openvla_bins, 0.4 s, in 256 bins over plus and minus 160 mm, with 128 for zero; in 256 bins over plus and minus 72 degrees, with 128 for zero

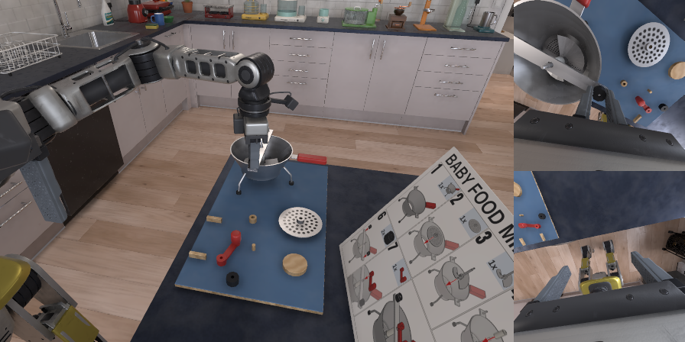R -217 73 270, -1 82 57, -18 55 -81, 110. L -7 -26 741, -2 83 56, 11 56 -82, 23. Base. Camera 1438, 2 -82 -57

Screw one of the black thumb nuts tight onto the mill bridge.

128 128 128 128 128 128 255 128 128 127 127 158 149 0 128 128 128
